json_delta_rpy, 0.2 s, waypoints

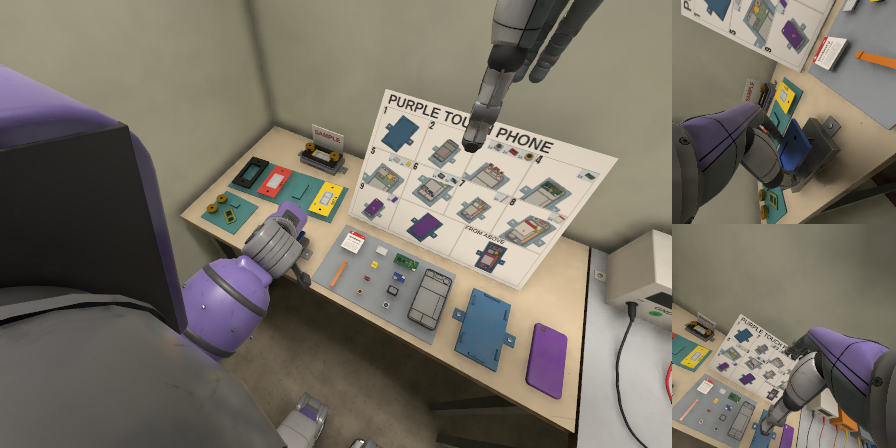R 354 32 458, 0 0 -100, 100 0 0, 96, tips 15 -12 123, 21 106 124, 4 106 125, -13 107 122. L 329 318 47, 0 55 -84, -100 -1 0, 32, tips 16 -15 124, 14 -78 125, 6 -45 63, -10 -43 56. Base. Head 30 56. Camera 92 35 600, 48 28 -83, 50 -87 0

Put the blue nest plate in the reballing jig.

{"left": {"position": {"x": 0.0, "y": 0.1, "z": 1.5}, "rotation": {"roll": 0.2, "pitch": 0.1, "yaw": 0.0}, "grip": 0.18, "thumb": {"thumb_x": 0.4, "thumb_y": -16.0, "thumb_z": -2.1}, "index": {"index_x": 1.6, "index_y": 15.8, "index_z": -2.1}, "middle": {"middle_x": 0.0, "middle_y": 0.2, "middle_z": -0.3}, "ring": {"ring_x": -0.3, "ring_y": 0.8, "ring_z": 0.7}}, "head": {"pan": 0.0, "tilt": -0.1}}
